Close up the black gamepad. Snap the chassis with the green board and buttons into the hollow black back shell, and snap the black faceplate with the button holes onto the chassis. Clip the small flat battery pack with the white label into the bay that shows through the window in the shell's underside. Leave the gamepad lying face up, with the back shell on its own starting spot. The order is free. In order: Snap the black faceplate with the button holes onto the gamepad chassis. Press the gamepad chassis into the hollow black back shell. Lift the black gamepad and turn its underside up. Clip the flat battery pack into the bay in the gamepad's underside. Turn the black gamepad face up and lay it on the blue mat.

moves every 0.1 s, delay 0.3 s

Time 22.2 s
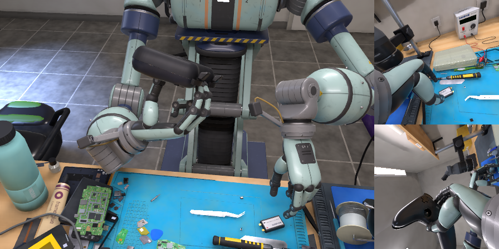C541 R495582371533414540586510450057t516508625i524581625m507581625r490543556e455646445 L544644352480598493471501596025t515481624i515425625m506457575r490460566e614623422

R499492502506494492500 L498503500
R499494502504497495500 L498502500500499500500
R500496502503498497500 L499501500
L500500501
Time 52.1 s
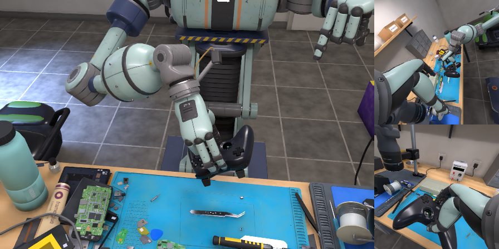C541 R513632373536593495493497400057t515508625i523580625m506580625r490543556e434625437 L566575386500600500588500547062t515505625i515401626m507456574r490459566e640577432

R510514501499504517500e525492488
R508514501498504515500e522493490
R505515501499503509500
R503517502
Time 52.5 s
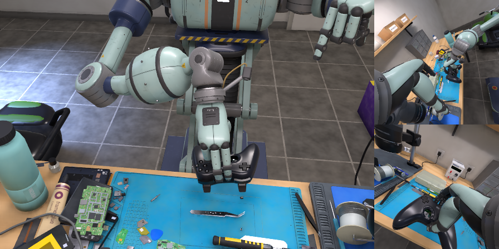C541 R516639373509599491488492401057t515508625i523580625m506580625r490543556e444621432 L566574386500600500588500547062t515505625i515401626m507456574r490459566e640577432

R502516502500500501500
R501514502
R500510501
R500508501
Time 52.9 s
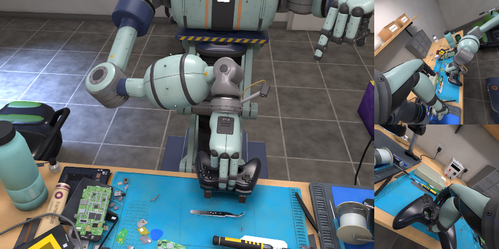C541 R518646373498599490486490402057t515508625i523581625m506580625r490543556e447621431 L566575386500600500588500547062t515505625i515401626m507456574r490459566e640577432

Rt502543490
R500500502
hold
hold
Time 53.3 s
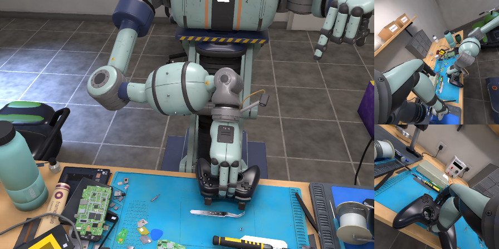C541 R518652373497599489486489402057t515508625i523581625m506580625r490543556e448624432 L566575386500600500588500547062t515505625i515401626m507456574r490459566e640577432

hold
hold
L500499501
hold
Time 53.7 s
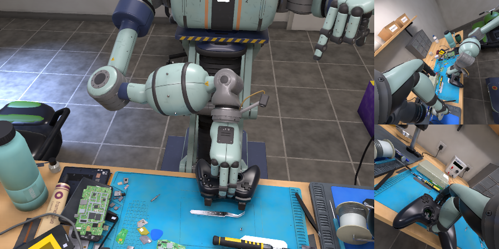C541 R518651373497599490486489402057t515508625i523581625m506581625r490543556e448624432 L566575386500600500588500547062t515505625i515401626m507456574r490459566e640577432

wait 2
R500500501t500522497i500489498m500490498
Rt499500500i500499500m500499500
Rt500499500i500501500m500501500
hold
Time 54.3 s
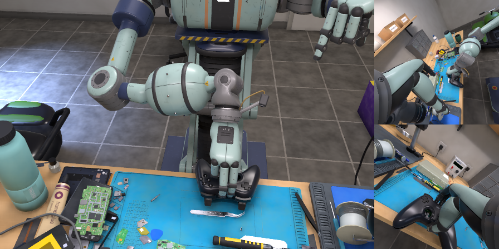C541 R518651373497599490486489402057t515508625i523581625m506581625r490543556e448624432 L566575386500600500588500547062t515505625i515401626m507456574r490459566e640577432

Rt500501500i500501500m500501500
Rt501500500i500501500m500501500
Rt500496500i499505500m500505500
Rt500494500i500509500m500509500r500498504
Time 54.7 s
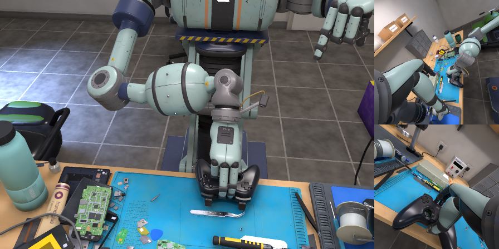C541 R518652373497599490486489402062t515505624i523582625m506582625r490543556e448624432 L566575386500600500588500547062t515505625i515401626m507456574r490459566e640577432

Rt500493500i500510500m500510500r500499505
Rt500494500i501509500m500509500r500499505
Rt500497500m500505500r500499505
Ri500502500r500499504
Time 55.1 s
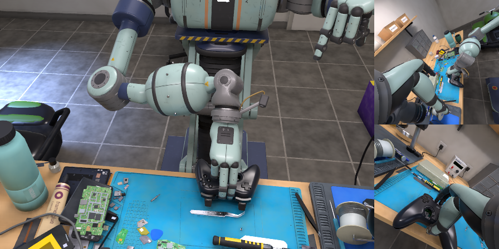C541 R518652373497599490486490402070t515503624i523587625m506587625r490543557e448624432 L566575386500600500588500547062t515505625i515401626m507456574r490459566e640577432

R500494502t500501500r500498504
R500485502
R500476502
R498472503
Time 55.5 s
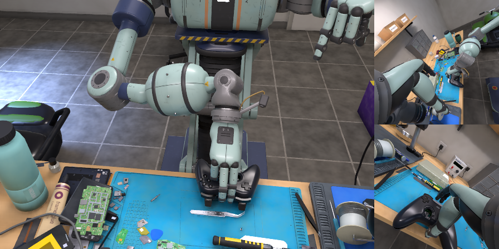C541 R518652373497599490486489402084t515497624i524596625m506596626r490541564e447624432 L566574386500600500588500547062t515505625i515401626m507456574r490459566e640577432

R494469506
R489469512e491486497
R483467517e485484498
R479465520e481485500
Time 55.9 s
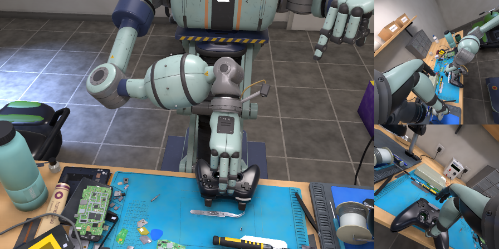C541 R517641373497599490486489402083t515498624i523596625m506596626r490540566e447620430 L566575386500600500588500547062t515505625i515401626m507456574r490459566e640577432

R477466522e477476500
R478468522e473468501
R482473518e475468502
R487481513e480474503
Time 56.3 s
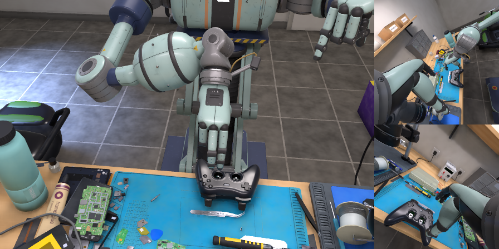C541 R511629379498599489486489402083t515498624i523596625m506596626r490540566e442614430 L566575386500600500588500547062t515505625i515401626m507456574r490459566e640577432

R493489508e489482502
R498495504
hold
hold
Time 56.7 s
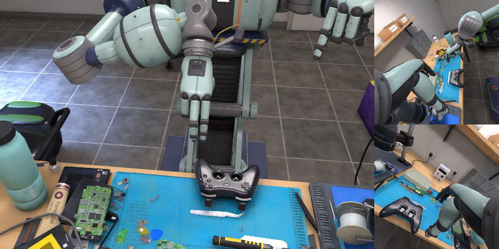C541 R503618386498599489486489402083t515498624i523596625m506596625r490540566e432601430 L566574386500600500588500547062t515505625i515401626m507456574r490459566e640577432

hold
hold
hold
hold
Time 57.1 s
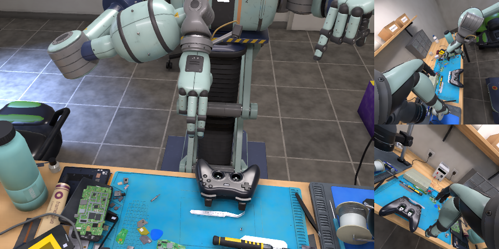C541 R502617387497599490486489402083t515498624i523596625m506596625r490540566e431598431 L566575386500600500588500547062t515505625i515401626m507456574r490459566e640577432

hold
hold
hold
hold
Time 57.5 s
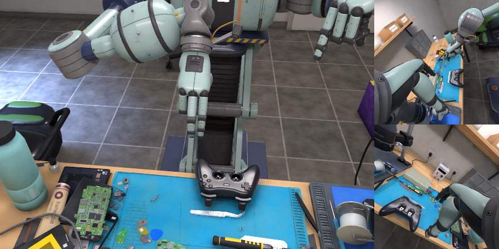C541 R502617387497599490486489402083t515498624i523596625m506596625r490540566e431598431 L566574386500600500588500547062t515505625i515401626m507456574r490459566e640577432

hold
hold
hold
hold
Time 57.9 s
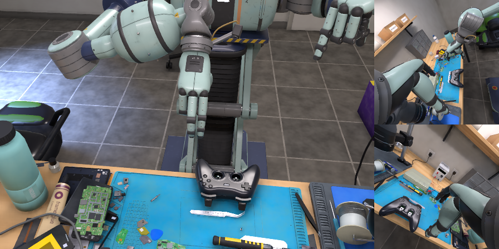C541 R502617387497599490486490402083t515498624i523596625m506596625r490540566e431598431 L566574386500600500588500547062t515505625i515401626m507456574r490459566e640577432

done
